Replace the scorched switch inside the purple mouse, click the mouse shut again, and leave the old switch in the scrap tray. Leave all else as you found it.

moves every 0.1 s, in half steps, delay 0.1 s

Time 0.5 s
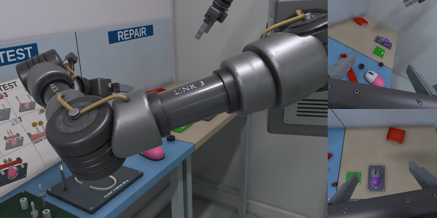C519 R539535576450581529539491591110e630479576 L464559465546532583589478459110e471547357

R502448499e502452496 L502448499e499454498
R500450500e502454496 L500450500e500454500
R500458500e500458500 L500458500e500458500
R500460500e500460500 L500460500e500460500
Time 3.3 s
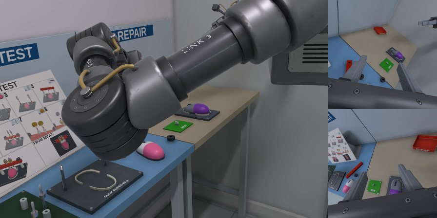C519 R535547577417555498517529594067e652483575 L475550480510540591598481498067e478539357

R449574454491496505500 L528546539497474505500
R444562448495498497500 L526544539495474504500
R436550439498500489500 L527544537495474504500
R434538433500502482500 L527542535497474503500
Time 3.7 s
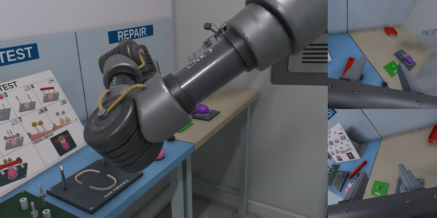C519 R524562567416553493515535593067e638492584 L481560488491543590597485517067e483549364

R431526427502502477500 L529540533495474504500
R432518424503504473500 L526538533495474504500
R433510423505504469500e332526524 L526536530495474504500
R436504423506504468500 L526534527494474502500
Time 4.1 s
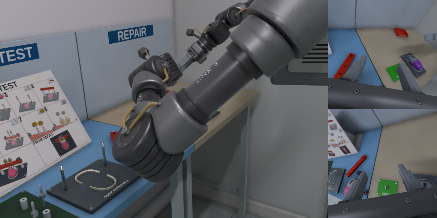C519 R509568551426567495522531593067e613501592 L487568495473545585593488536067e491560374

R437498425506504468500 L524526522493474501500
R440496422507506465500e269458457 L524522519493474501500
R444492424507506462500e285430430 L522514513491474502500
R450488424507506462500e317422415 L522508504490474501500
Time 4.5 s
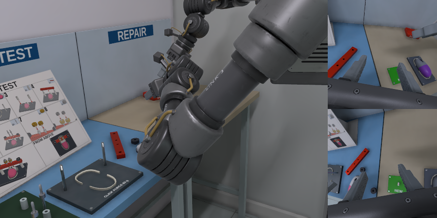C519 R496567535443582500530521593067e569498589 L493574500457549576584491553067e501569384

R457488423504504462500e351414405 L519498497489476496500
R460488421503504460500e371408392 L515490493488476495500
R464486422501504462500e398424395 L512480484486478496500
R467484420500502463500e418440399 L513468475485478495500
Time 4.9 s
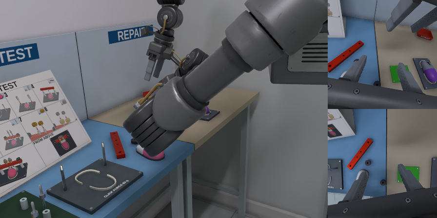C519 R486565519468595504537508592067e536481569 L496573499446556563574495568067e494559396

R471486421495500464500e433462407 L511462470486480493500
R478488423494500466500e444472411 L508460469488484492500
R485490437495500473500e458482428 L505466475489488494500
R488490452494500481500e471488446 L503476482490492495500
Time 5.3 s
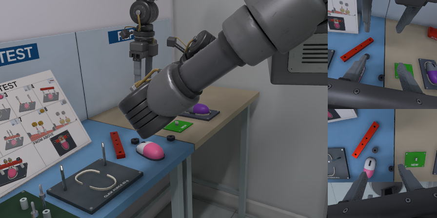C519 R481562502493600502539501592067e520471549 L498566493442564550564499577067e491553404

R493494474496500490500e485498473 L502486490
L502494499499498498500
hold
hold
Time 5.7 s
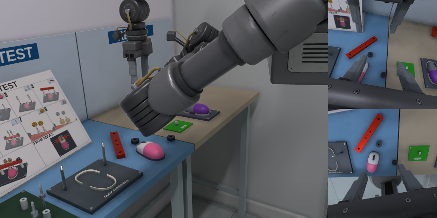C519 R479561498500600500539500592067e516470541 L499563491442567546562500578067e492552406

R502500499
B500500502
B500500508
B500500517
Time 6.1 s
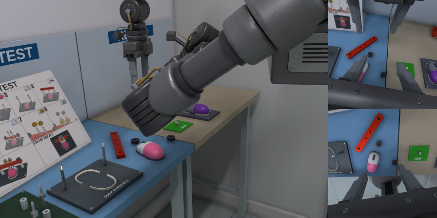C519 R479561497500600500539500592067e516470541 L498563491442567546562500579067e492552406

B500500524
L499500496 B500500531
B500500538
R499500498 B500500545
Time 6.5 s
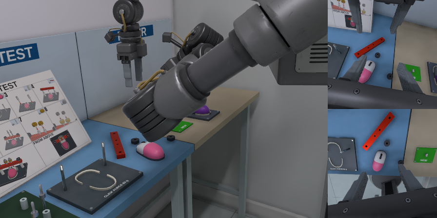C519 R474561488500600500531500595067e509470536 L494563483438567541555500583067e494552398

B500500551
R500500497 L499500498 B500500557
B500500562
B500500567
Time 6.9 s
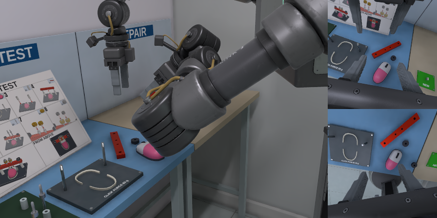C519 R467561467500600500515500599067e494470521 L487563465432567530541500591067e500552383

B500500570
B500500575
L502498499 B500500577
B500500579
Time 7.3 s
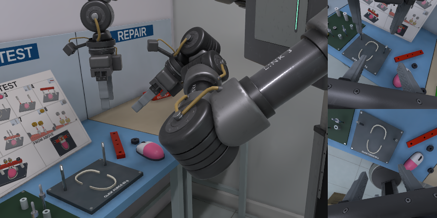C519 R462561437500600500493500600067e477470497 L482563440427567514520500598067e513552363

B500500581
R502498499 L502500499 B500500582
R502498499500498500500 B500500582
R502500499 B500500582
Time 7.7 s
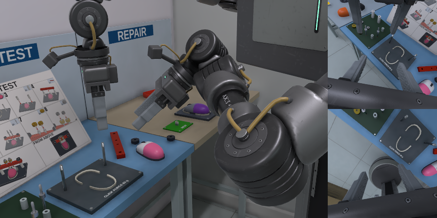C519 R465561404500600500469500595067e464470465 L483563411426567496495500600067e532552345

B500500581
B500500578
B500500575
B500500574
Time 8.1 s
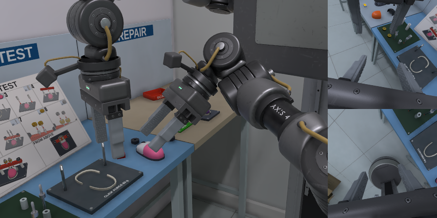C519 R475561372500600500446500584067e460470432 L492563384429567478470500596067e555552332

B500500570
B500500564
B500500559
B500500553
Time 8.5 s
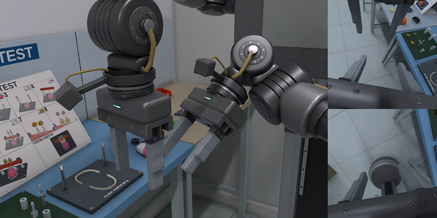C519 R490561349500600500429500571067e463470402 L504563364435567464451500587067e578552325

R498498504 B500500547
R497498503500502500500 B500500541
R498500501 L498500501 B500500534
B500500527
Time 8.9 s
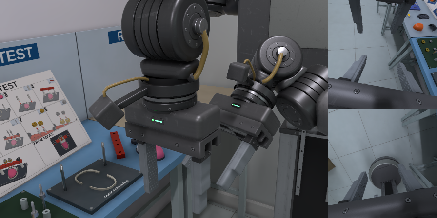C519 R503561335500600500421500561067e469470383 L514563352441567455439500580067e594552324

B500500520
B500500512
R497498503 L498498504 B499500504
B493500500
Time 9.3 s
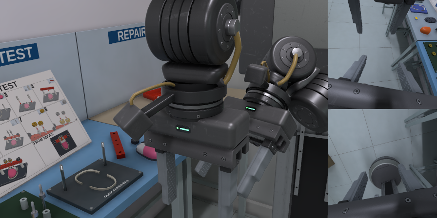C519 R508561330500600500418500557067e472470375 L518563347443567452435500576067e601552324

B481500499
B468500500
B456500500
R508494509 B447500500
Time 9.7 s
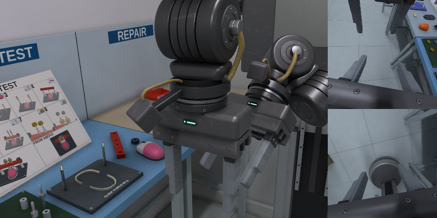C519 R512562339500600500418500557067e476470382 L522564356444567452435500576067e604552331

L503498503 B441500500
B439500500
B440500500
B443500500
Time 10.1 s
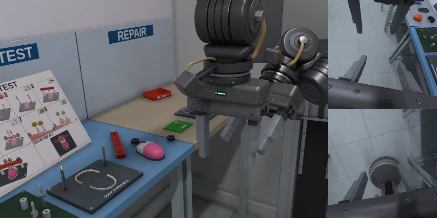C519 R524561363500600500418500557067e487470404 L535563380443567452435500576067e615552353

B450500501
B460500501
B471500500
B485500500
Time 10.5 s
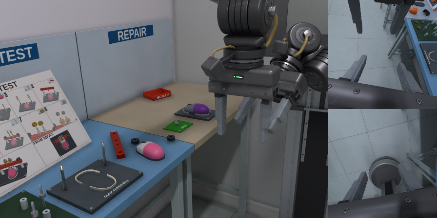C519 R534561381500600499418500557067e498470424 L545563398443567452435500576067e626552373

B496500498
B500500494
B501500487
B500500480
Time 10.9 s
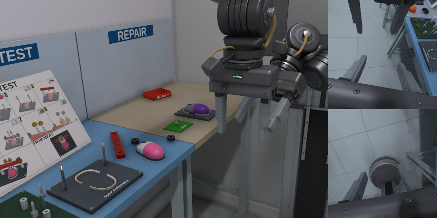C519 R534561383500600500418500558067e499470428 L544564400443567453436500577067e627552376

L501498507 B500500473
R498498504 B500500467
L498500501 B500500461
B500500455
